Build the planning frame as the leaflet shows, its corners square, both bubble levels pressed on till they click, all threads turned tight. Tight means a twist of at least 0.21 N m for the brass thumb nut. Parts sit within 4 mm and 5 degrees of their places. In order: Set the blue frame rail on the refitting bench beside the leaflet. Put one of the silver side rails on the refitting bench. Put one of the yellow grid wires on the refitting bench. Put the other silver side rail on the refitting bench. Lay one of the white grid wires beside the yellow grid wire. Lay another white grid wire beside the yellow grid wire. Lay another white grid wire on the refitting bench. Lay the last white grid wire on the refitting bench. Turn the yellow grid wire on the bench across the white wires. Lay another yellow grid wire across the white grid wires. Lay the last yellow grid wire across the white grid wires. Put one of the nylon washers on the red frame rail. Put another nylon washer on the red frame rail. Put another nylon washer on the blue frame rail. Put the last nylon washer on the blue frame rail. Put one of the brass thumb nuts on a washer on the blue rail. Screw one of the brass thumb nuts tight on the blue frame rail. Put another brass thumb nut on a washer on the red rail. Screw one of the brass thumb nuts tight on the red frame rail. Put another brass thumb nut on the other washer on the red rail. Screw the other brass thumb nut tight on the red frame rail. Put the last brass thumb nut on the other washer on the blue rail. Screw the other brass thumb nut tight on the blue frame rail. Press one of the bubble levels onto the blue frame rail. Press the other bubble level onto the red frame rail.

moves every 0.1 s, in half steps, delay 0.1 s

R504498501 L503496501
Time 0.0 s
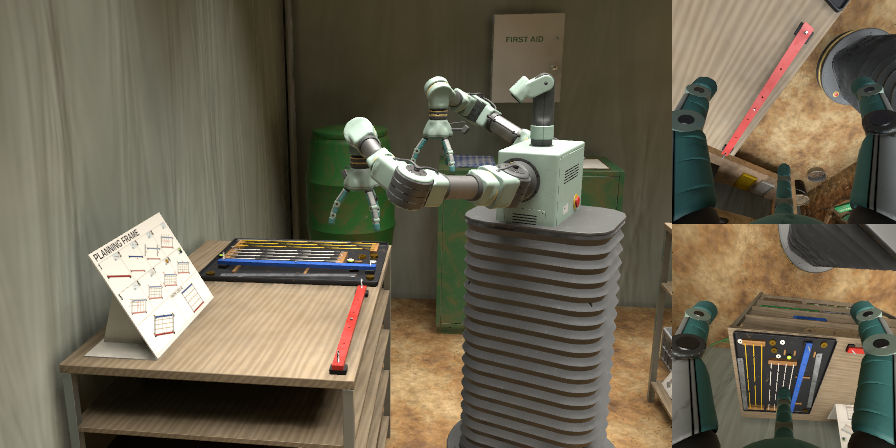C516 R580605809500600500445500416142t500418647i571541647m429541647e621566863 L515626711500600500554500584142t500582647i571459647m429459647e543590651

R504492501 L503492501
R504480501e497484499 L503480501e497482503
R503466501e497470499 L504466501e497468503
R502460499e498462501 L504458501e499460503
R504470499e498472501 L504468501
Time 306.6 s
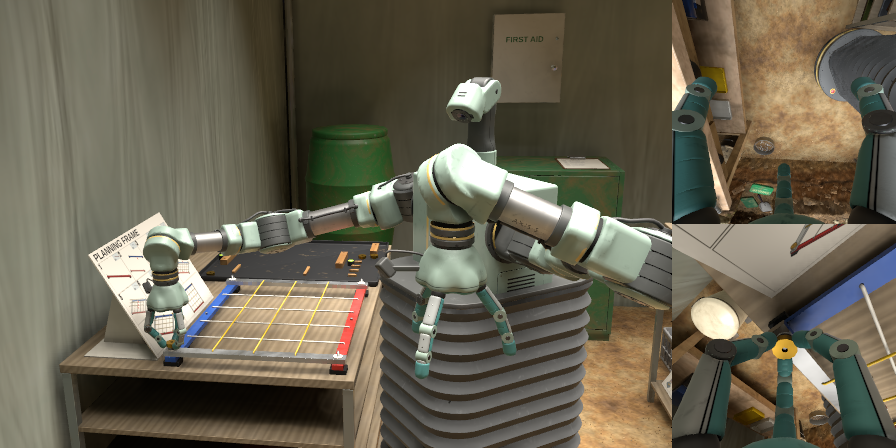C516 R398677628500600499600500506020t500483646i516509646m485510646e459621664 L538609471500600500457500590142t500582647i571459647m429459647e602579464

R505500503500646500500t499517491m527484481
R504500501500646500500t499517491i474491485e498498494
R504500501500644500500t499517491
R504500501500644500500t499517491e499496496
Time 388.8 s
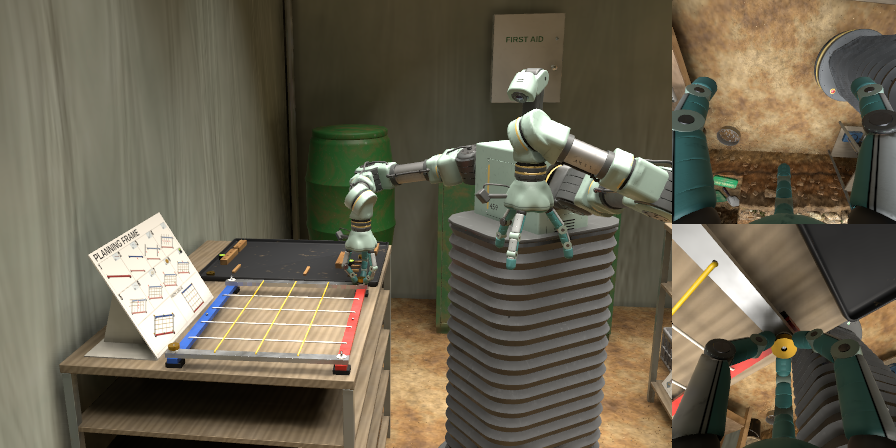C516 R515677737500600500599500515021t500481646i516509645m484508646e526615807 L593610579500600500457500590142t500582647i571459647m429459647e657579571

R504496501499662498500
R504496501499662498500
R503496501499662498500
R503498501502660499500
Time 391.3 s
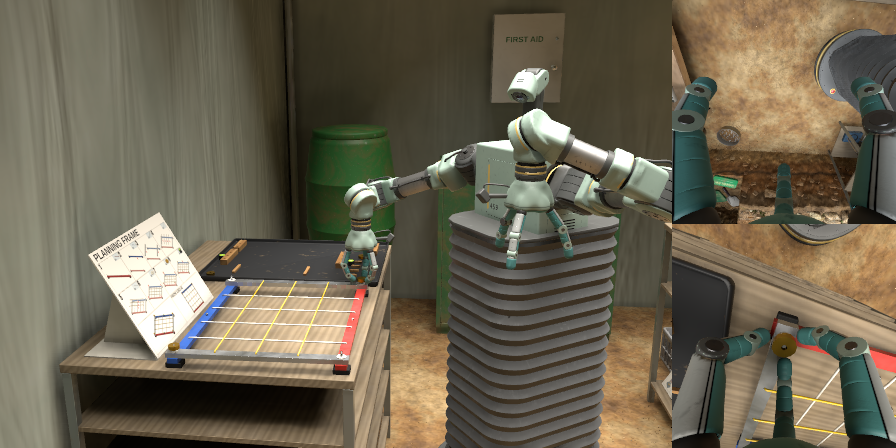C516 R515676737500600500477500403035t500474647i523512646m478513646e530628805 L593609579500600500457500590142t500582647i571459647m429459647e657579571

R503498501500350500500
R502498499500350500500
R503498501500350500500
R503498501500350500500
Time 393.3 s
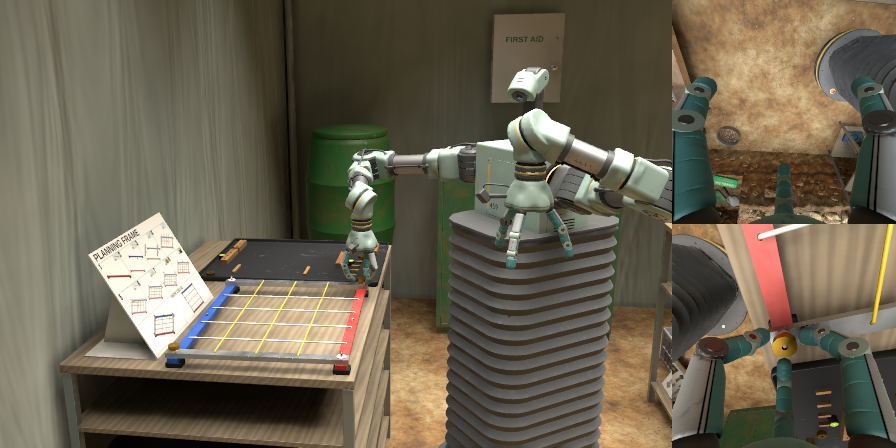C516 R515677738500600500428500569035t500475647i523513646m478513646e524603806 L593609579500600500457500590142t500582647i571459647m429459647e657579571

R501498502500350500500t500504500i496498500m503498500
R501498502500354500500t500504501i501500500m503498501
R501500502500392500500t500499500m503498500
R501498502500442500500t500501499i499498499
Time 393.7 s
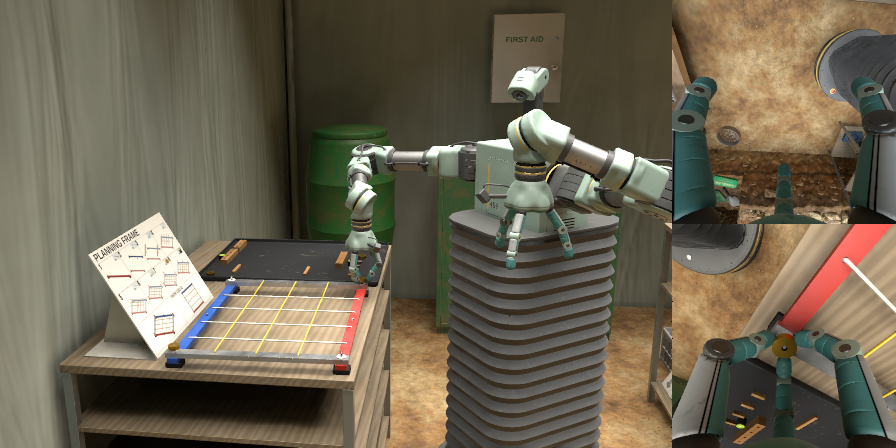C516 R515677738500600500400500494026t500480647i518511647m482511647e523599805 L593610579500600500457500590142t500582647i571459647m429459647e657579571

R501498502500520500500t500506497i491494496m507497496
R503498501500586500500t500512495i486491493m512493493
R503498501500632500500i485491493m513493493
R503496501500652500500
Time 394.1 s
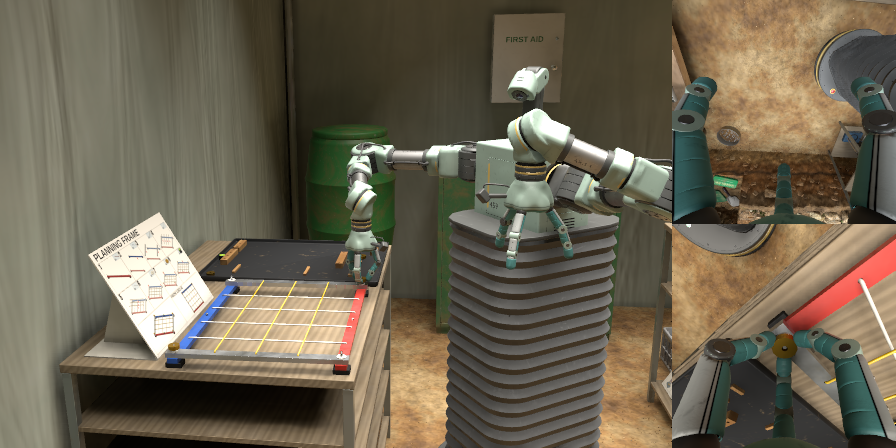C516 R515677738500600500401500485022t500482646i517510646m484510646e523599805 L593610579500600500457500590142t500582647i571459647m429459647e657579571

R503496501500658500500t500511495i484492492m512492493
R503496501500662500500t500513494i482491490m514491492
R503498501500662500500t500514493i481490489m516490491
R503498501500662500500t500515493i480490489e503520501
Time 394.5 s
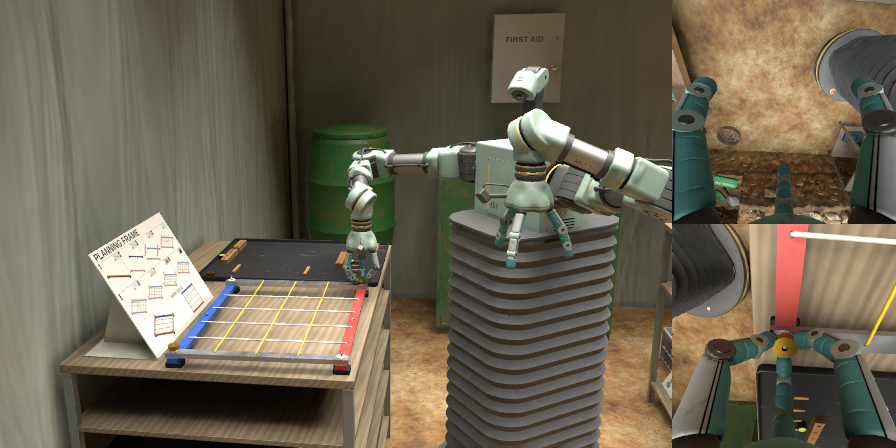C516 R515677738500600500424500564021t500482646i517510646m484509645e524603806 L593610579500600500457500590142t500582647i571459647m429459647e657579571

R503496501500660500500
R503496501501660502500
R501496502501660502500
R501498502500662500500
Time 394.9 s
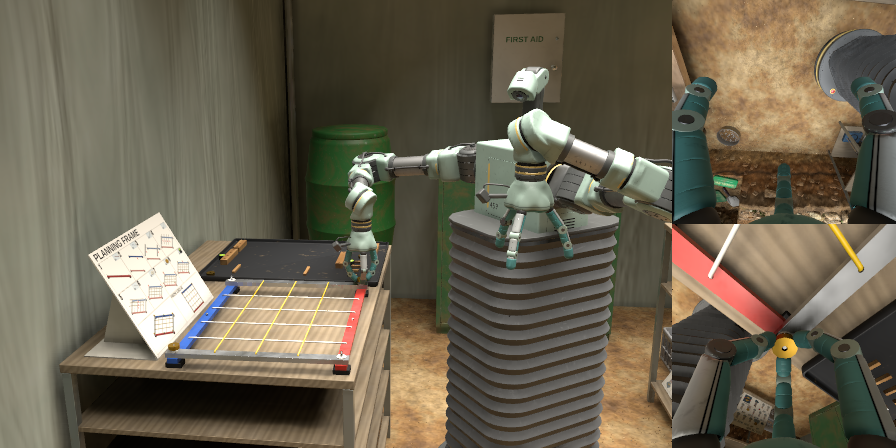C516 R515677737500600500502500600021t500482646i517510646m484509645e525607806 L593610579500600500457500590142t500582647i571459647m429459647e657579571

R501496502500662500500
R501496502500662500500
R501496502500660500500
R503496501500660500500
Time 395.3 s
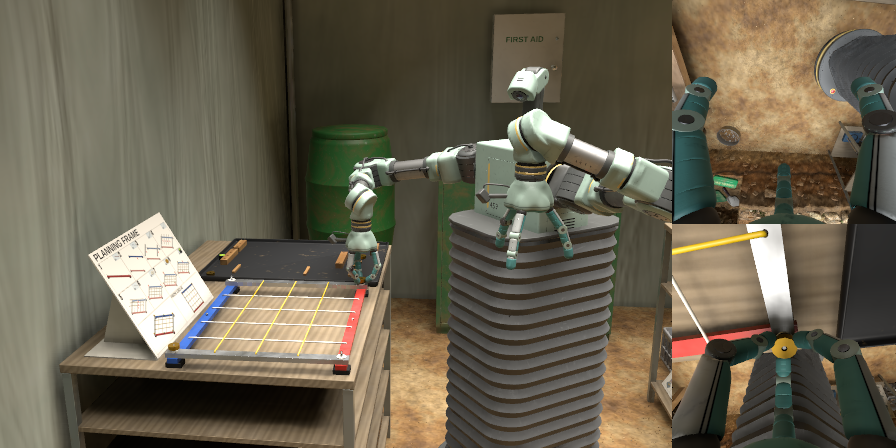C516 R515677737500600500579500561021t500482646i516510646m483509646e526612807 L593610579500600500457500590142t500582647i571459647m429459647e657579571

R503496501500660500500
R503496501500662500500
R501498504500662500500
R501498504500662500500
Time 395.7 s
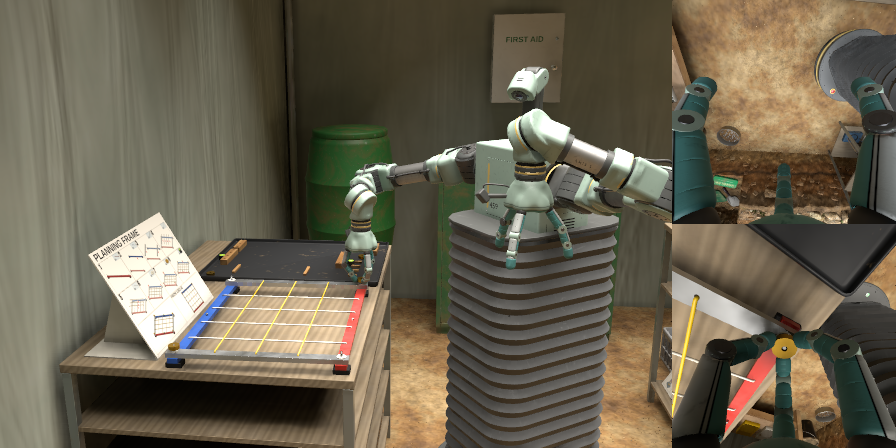C516 R515677737500600500597500476021t500482646i516510646m483509646e527617807 L593609579500600500457500590142t500582647i571459647m429459647e657579571

R503496503500660500500
R503496501500660500500
R503496501500660500500
R503498501500660500500
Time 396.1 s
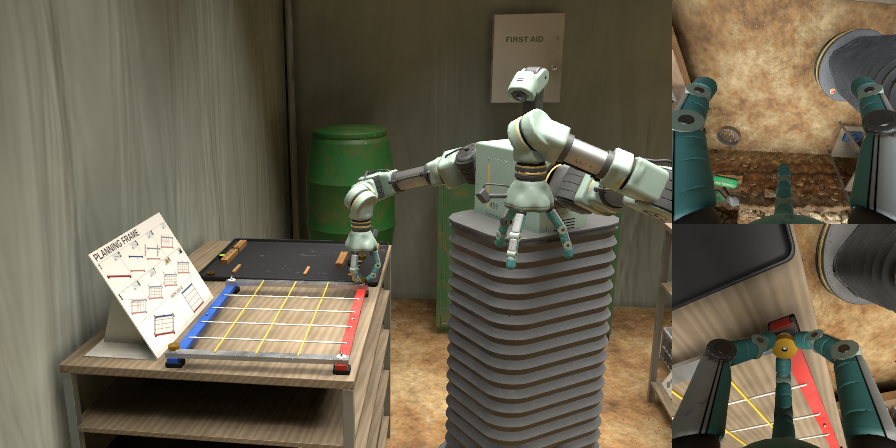C516 R515677737500600500542500409021t500482646i516510646m483509646e529623806 L593610579500600500457500590142t500582647i571459647m429459647e657579571

R503498501500660500500
R503496501500656500500
R501496502500616500500
R501496502500568500500
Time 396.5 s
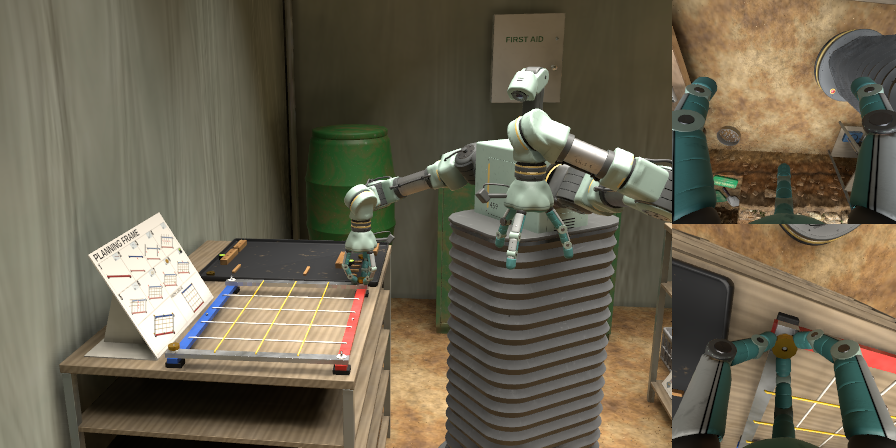C516 R515677738500600500457500410021t500483646i516510646m483509646e531630805 L593609579500600500457500590142t500582647i571459647m429459647e657579571

hold
hold
hold
hold
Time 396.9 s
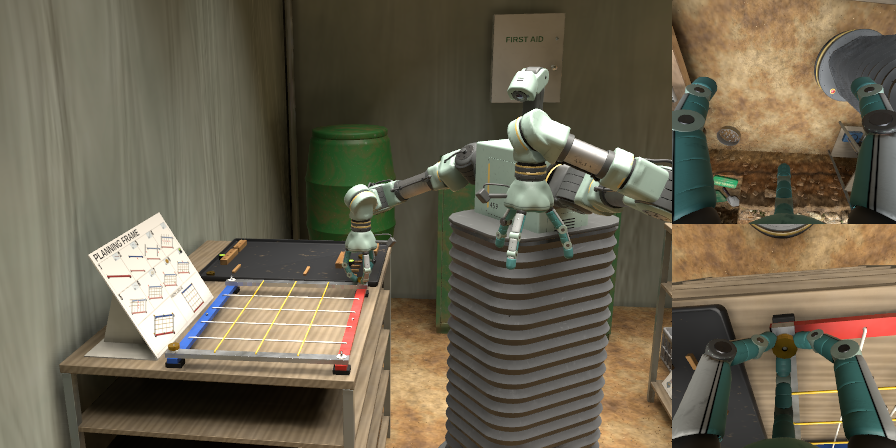C516 R515677738500600500432500427021t500483646i516510646m483509646e532632805 L593609579500600500457500590142t500582647i571459647m429459647e657579571

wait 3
Ri482488489m517491491
hold
hold
R501494502t500508497i489493495m509495496
Rt500501500i499499500m501499500
R501492502t500499500i501501500m499501500
R501494502500492500500t500498499i502501499m498501499
R503494501500454500500t500497499i502502499m497502499
